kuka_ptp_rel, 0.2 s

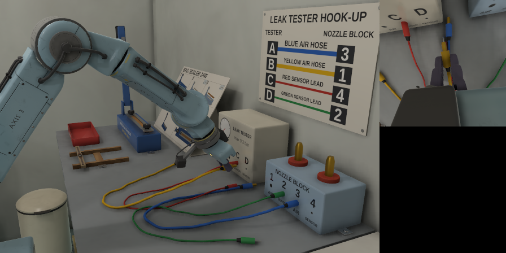R joints 1 29 8 97 -18 24 5, 677 50 78, 54 4 -84, 7 -100 0, 13. Torso joints 354. Base. Camera 251 -716 432, 38 89 -27, 92 -39 0

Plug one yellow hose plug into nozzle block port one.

PTP_REL {A1 4.13, A2 1.89, A3 0.74, A4 -2.05, A5 0.78, A6 0.29, A7 -2.37}
GRIP(0.0)
SET_torso({t1 -1.2})
